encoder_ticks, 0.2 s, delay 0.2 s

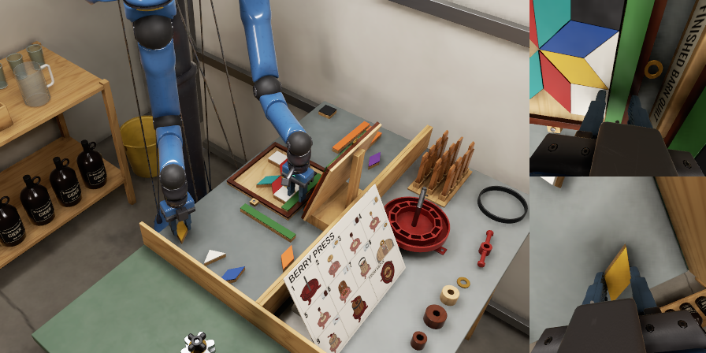R joints 40 -12 116 0 -104 -19, 297 -394 26, 0 0 -100, -36 -93 0, 36. L joints -33 23 76 0 -99 123, 498 -52 40, 0 1 -100, 100 1 0, 35. Torso joints 744. Base. Camera 1226 -1112 1349, -46 56 -69, 77 64 0
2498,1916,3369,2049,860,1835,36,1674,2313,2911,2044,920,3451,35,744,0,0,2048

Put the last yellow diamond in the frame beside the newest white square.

2477,1916,3431,2049,798,1854,1,1685,2306,2953,2044,885,3440,35,744,0,0,2048
